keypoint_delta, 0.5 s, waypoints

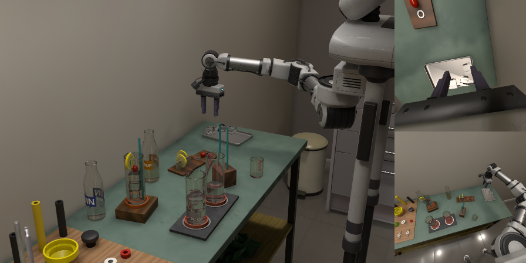R 45 727 1945, -1 100 -2, -84 0 55, 48. Base. Camera 1701, 0 39 92, 100 1 0

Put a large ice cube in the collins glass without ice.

R505525539504500508496500496 B500500500
